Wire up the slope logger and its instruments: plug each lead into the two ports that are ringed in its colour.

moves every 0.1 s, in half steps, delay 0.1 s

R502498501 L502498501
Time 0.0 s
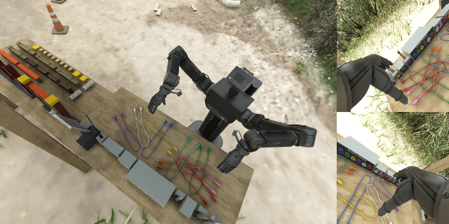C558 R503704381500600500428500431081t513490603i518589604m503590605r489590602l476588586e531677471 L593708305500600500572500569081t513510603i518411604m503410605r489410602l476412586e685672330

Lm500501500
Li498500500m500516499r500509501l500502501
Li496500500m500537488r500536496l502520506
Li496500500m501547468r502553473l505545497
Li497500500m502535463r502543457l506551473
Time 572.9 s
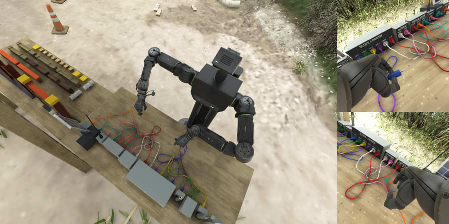C558 R476753402523596488452500412015t514520590i514559592m506537562r492534555l482533550e492706501 L543770351478593528559490580003t515472590i515451591m506463553r492466548l482466543e628704316

L593500387507448495500e607490495
L596500390508448494500e605486501
L597500394508448494500
L599498395507450495500
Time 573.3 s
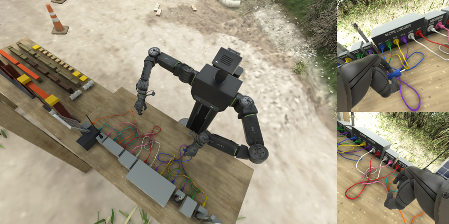C558 R476753402523596488452500412015t514520590i514559592m506537562r492534555l482533550e492706501 L557771333473593525534485593003t515472590i515451591m506463553r492466548l482466543e645703316

L601498399508450497500
L602498403507450498500e595490522
L605500406507448498500
L606500409507448498500
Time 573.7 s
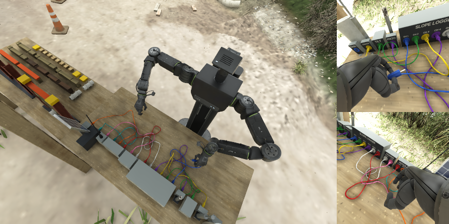C558 R477753401523597488452500412015t514520590i514559592m506537562r492534555l482533550e492706501 L573770317468592521508480598003t515472590i515451591m506463553r492466548l482466543e661701319

L606500412508448499500
L604500413508448499500
L598504408508448499500e556496527
L587508403508450499500e537492519
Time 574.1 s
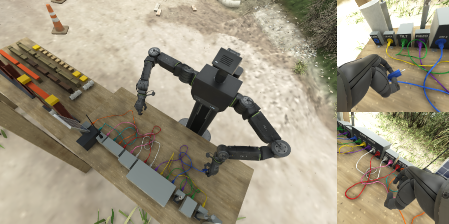C558 R477753401523597488452500412015t514520590i514559592m506537562r492534555l482533550e492706501 L589771303463592516480476595003t515472590i515451591m506463553r492466548l482466543e674701324

L569512396509450502500
L553514393507450504500
L543518389507448504500
L539518388506448502500
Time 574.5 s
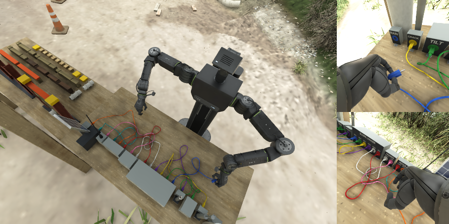C558 R477753401523597488452500412015t514520590i514559592m506537562r492534555l482533550e492706501 L600773287458590510456471585003t515472590i515451591m506463553r492466548l482466543e675701325

L536518388506448502500
L536520388506448505500
L532524390506448505500
L525532395505450507500
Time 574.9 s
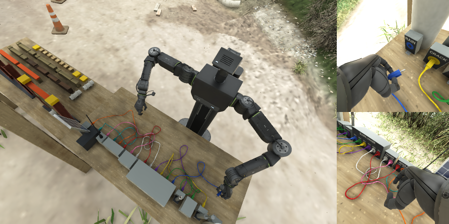C558 R477753401523597488452500412015t514520590i514559592m506537562r492534555l482533550e492706501 L605776268455589501435466568003t515472589i515451591m506463553r492466548l482466543e669703322

L514546414503458505500e427520474
L501554435502466504500e430530479
L491552455e434526482
L487544470e448530489
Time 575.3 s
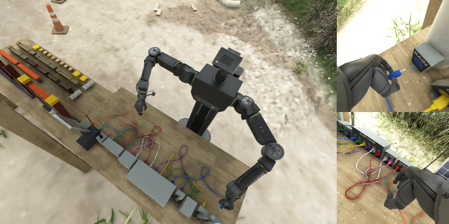C558 R477753401523597488452500412015t514520590i514559592m506537562r492534555l482533550e492706501 L608783254453588493422462550003t515472589i515451591m506463553r492466548l482466543e659707319

L486528480e457518492
L491516486498498499500e470514495
L494504492
hold
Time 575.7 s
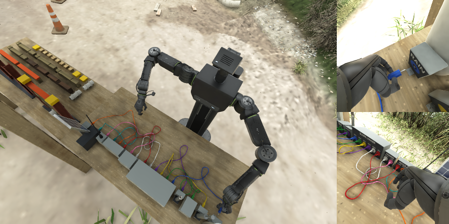C558 R477753401523597488452500412015t514520590i514559592m506537562r492534555l482533550e492705501 L606787251453588492421462548003t515472590i515451591m506463553r492466548l482466543e654709318

hold
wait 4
L499498502
hold
hold
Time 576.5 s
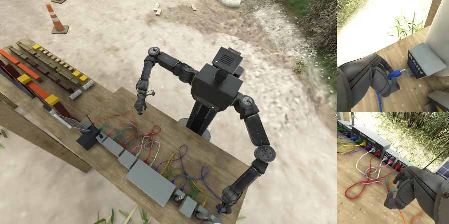C558 R477753401523597488452500412015t514520590i514559592m506537562r492534555l482533550e492705501 L605788250454588491420463548003t515472590i515451591m506463553r492466548l482466543e653709317

hold
L493498496
L485498493499502502500
L481498489
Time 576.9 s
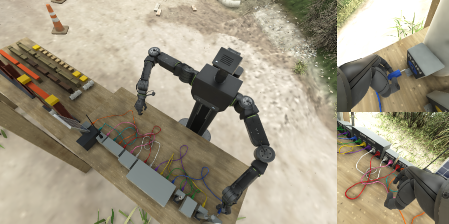C558 R477753401523597488452500412015t514520590i514559592m506537562r492534555l482533550e492705501 L604788250453588491421463548003t515472589i515451591m506463553r492466548l482466543e652710317

L485498487
L489498488
L494498489
L495498490
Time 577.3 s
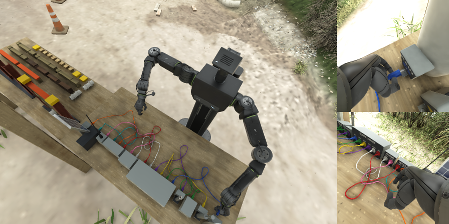C558 R477753401523597488452500412015t514520590i514559592m506537562r492534555l482533550e492705501 L602788247453588491421463549003t515472590i515451591m506463553r492466548l482466543e649710317

L494498492
L497498495
hold
hold
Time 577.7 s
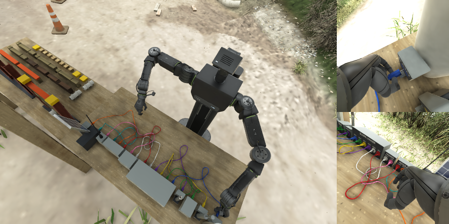C558 R477753401523597488452500412015t514520590i514559592m506537562r492534555l482533550e492705501 L601787246453588491421463549003t515472589i515451591m506463553r492466548l482466543e647711317

hold
L497498497
L494498495
L491498492
L489498491
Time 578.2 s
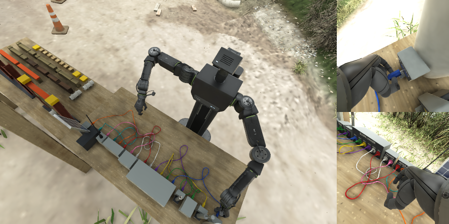C558 R477753402523597488452500412015t514520590i514559592m506537562r492534555l482533550e492705501 L601787246453588491421463549003t515472589i515451591m506463553r492466548l482466543e646711317

L489498491
L491498492
L491498492
L489498491
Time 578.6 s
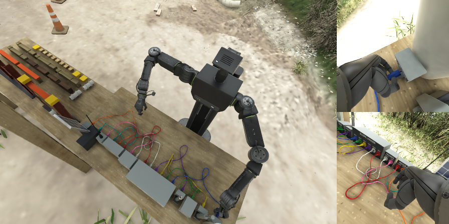C558 R477753402523597488452500412015t514520590i514559592m506537562r492534555l482533550e492705501 L600787245453588491421463548003t514472589i515451591m506463553r492466548l482466543e644712317

L487498491
L485498490
L485498490
L487498491
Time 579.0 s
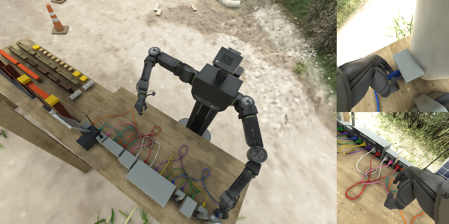C558 R477753401523597488452500412015t514520590i514559592m506537562r492534555l482533550e492705501 L600788244453588491421463548002t514472589i515450591m506463553r492466548l482466543e642713316

Lt504480489i505522484r500499499l500499500
L487498494t504480488
hold
hold
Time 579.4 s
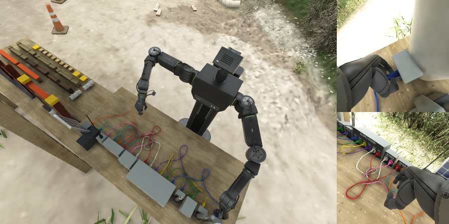C558 R477753402523597488452500412015t514520590i514559592m506537562r492534555l482533550e492705501 L599787243453588491421463548002t512471589i515450591m506463553r492465547l482465543e641713317

hold
L496498499
L500498503
L502498504
L502498507
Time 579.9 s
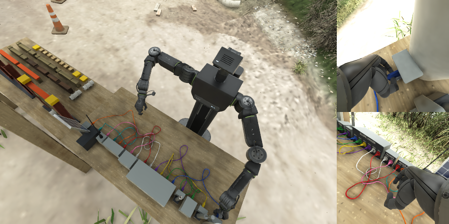C558 R477753402523597488452500412015t514520590i514559592m506537562r492534555l482533550e492705501 L600787244453588491421463548002t513472589i515450591m506463553r492465547l482465543e643712316

hold
Lt503484491i504517489r500499500
Lt500494497i501507497r500499500
L497498503t499500500i500501500r500501500
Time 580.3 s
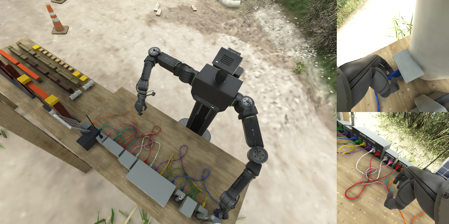C558 R477753401523597488452500412015t514520590i514559592m506537562r492534555l482533550e492705501 L600787244453588491421463549003t514472589i515450592m506463553r492464547l482465543e644712316

Lt499501500i500499500r500501500
L499500502t500502500
Lt500503500i500499499
Lt500505500i500496499m500500501r500500501l500501501
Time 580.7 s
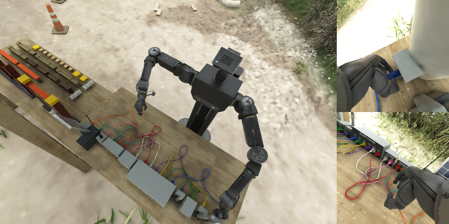C558 R477753401523597488452500412015t514520590i514559592m506537562r492534555l482533550e492705501 L600787244453588491421463549007t513474589i515447592m506463553r492465547l482465543e644712316

Lt500504501i499495500m500501505r500502502l500501503
Lt501502501m500501506r500501505
Lt501500501i500499500m500501506l501502503
Lm500500502r500500503l501501504
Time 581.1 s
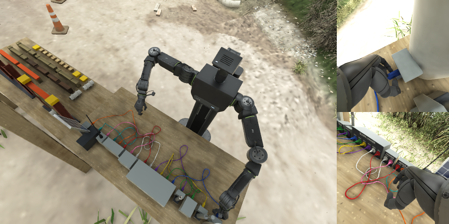C558 R477753401523597488452500412015t514520590i514559592m506537562r492534555l482533550e492705501 L599787244453588491421463549012t514478590i514443592m506464558r492466552l482467546e644712316

Lm499500503r500500502
Lm499500503r500500502
Lm499500503l500500501
L502496501m500499504r500500502
L503484505
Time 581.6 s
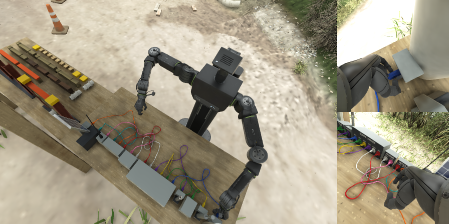C558 R477753402523597488452500412015t514520590i514559592m506537562r492534555l482533550e492705501 L600787244453588491421463549011t514478590i515443591m505464561r492466554l482467550e644712317

L506468508m500498504
L516448522m500499502
L527434536500502500500t500503500i499497500m500500499e565450504
L540426561498506496500t499509501i498492500e590444512
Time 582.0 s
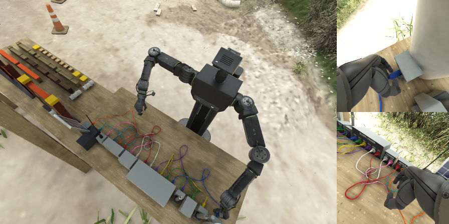C558 R476753401523597488452500412015t514520590i514559592m506537562r492534555l482533550e492705501 L601782246453588491421463549012t514478590i515443591m505463564r492466555l482467550e650708317

L548428582495514490500t498513502i498487501
L554436597493524483500t499516507i499484508
L551444606490532478500
L549450609487536475500
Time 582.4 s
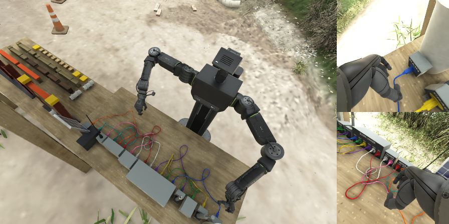C558 R477753401523597488452500412015t514520590i514559592m506537562r492534555l482533550e492706501 L608772258457590492423469556035t513493595i512427597m505463563r492466555l482467550e666700321

L548452610484538476500t500503502
L546454612483540474500
L546454609481540476500
L541460599483536477500
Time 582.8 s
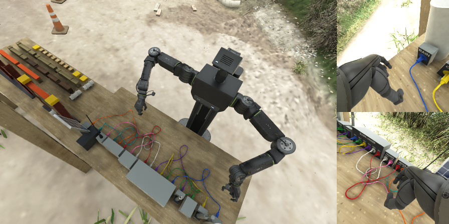C558 R477753401523597488452500412015t514520590i514559592m506537562r492534555l482533550e492706501 L615764275468594491433485573041t513497598i513424599m505463563r492466555l482467550e681699329

Re498502499 L536466584484530481500e557492544
Re498502499 L526474565488522487500e541486533
L519480548491516489500e527480526
L512488532495510493500e517486514
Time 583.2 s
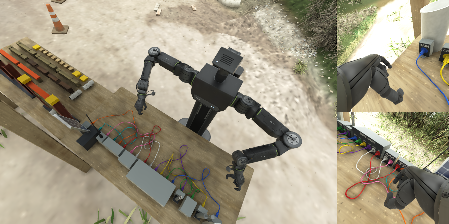C558 R477753401523597488452500412015t514520590i514559592m506537562r492534555l482533550e492706501 L621759287476596487445498583041t513497599i513424599m505463563r492466555l482467550e689697335

hold
hold
hold
hold
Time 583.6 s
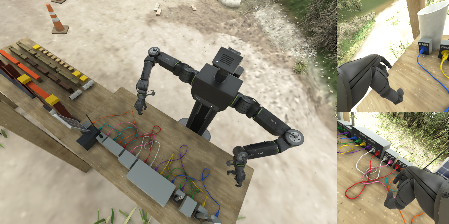C558 R477753401523597488452500412015t514520590i514559592m506537562r492534555l482533550e492706501 L622758290478597486447500585041t513497599i513424599m505463563r492466555l482467550e690696336

hold
hold
hold
hold
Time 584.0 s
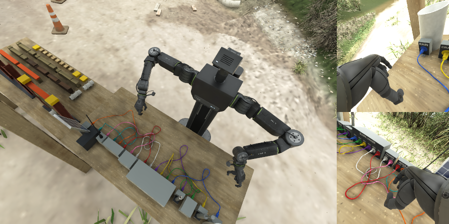C558 R477753401523597488452500412015t514520590i514559592m506537562r492534555l482533550e492706501 L622758290478597487447500585041t513497599i513424599m505463563r492466555l482467550e690696336

hold
hold
hold
hold
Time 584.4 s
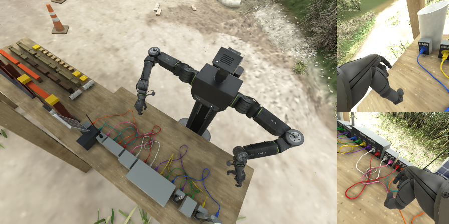C558 R477753401523597488452500412015t514520590i514559592m506537562r492534555l482533550e492706501 L622758290478597487447500585041t513497599i513424599m505463563r492466555l482467550e690696336

done
